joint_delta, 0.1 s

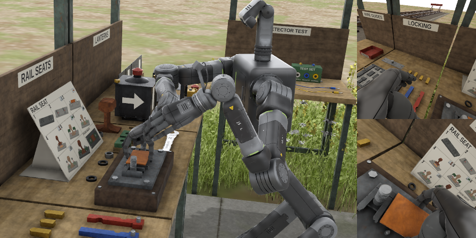R joints 86 -7 -95 83 49 -95 105, 465 127 111, -1 0 -100, 97 -26 -1, 65, tips 15 5 124, 24 84 125, 6 85 125, -10 43 56, -22 41 51. L joints 23 54 30 120 68 -98 58, 418 403 319, 32 -56 -77, -87 -50 0, 96, tips 15 12 123, 21 -106 124, 4 -106 125, -13 -107 122, -28 -104 102. Torso joints 291. Base. Camera 574 1760 794, -14 -94 -31, -99 13 6

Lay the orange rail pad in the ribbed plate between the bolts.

R494504498501494507503485t501523498i499488499m500490498r500500500l500500500
